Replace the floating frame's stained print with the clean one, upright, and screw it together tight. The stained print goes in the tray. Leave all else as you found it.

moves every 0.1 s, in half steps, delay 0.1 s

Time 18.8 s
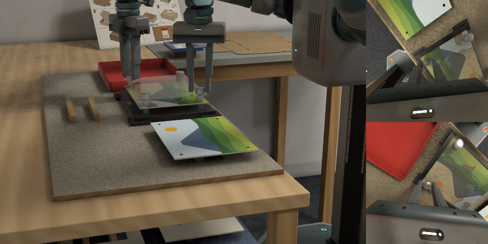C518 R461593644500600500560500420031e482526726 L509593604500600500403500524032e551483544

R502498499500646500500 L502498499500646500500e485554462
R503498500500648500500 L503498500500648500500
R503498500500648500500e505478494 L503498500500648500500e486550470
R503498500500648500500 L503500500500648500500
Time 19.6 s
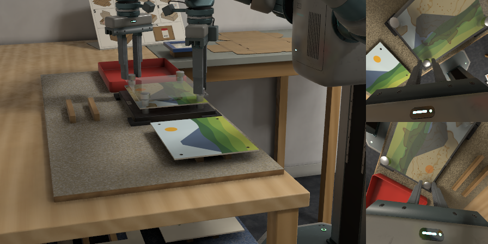C518 R461593644500600500415500447031e484519726 L509593604500600500533500595032e547499533

R501498502500648500500 L503498500500648500500
R502498499500648500500 L503498500500648500500e490538485
R503498500500648500500 L502500499500648500500
R503498500500648500500 L503498500498648501500
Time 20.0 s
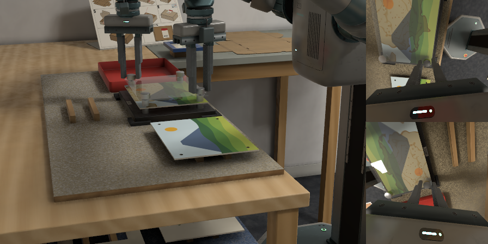C518 R461593644500600500404500527031e485515725 L509593604500600500592500539032e546506530

R501496502500648500500e511468488 L501500502500648500500e489536491
R503498500500648500500 L501498502500648500500
R501498502501648502500 L501498502500648500500
R503498500500648500500 L503498500500648500500e491534491
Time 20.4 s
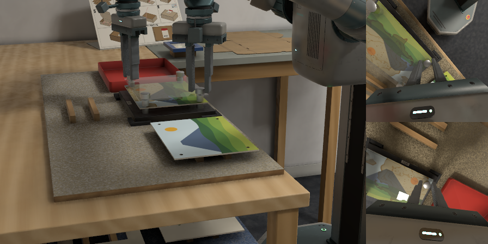C518 R461593644500600500455500590031e487509724 L509593604500600500591500458032e544511528

R501498502500648500500 L503500500500648500500
R501498502500648500500 L503498500500648500500e494530492
R501498502500648500500e517462476 L501498502500648500500
R503498500502648499500 L501498502501648502500
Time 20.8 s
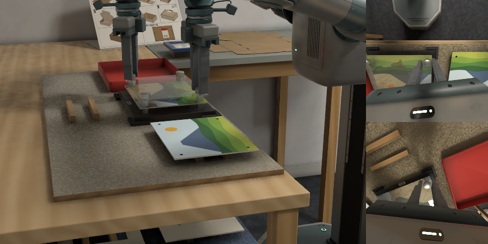C518 R461593644500600500536500593031e489504722 L509593604500600500530500405032e543517527

R503496500502648499500 L501498502500648500500e493534493
R503496500500642500500 L503500500500640500500
R501498502500602500500 L503500500500602500500
R501498502500558500500 L501500502
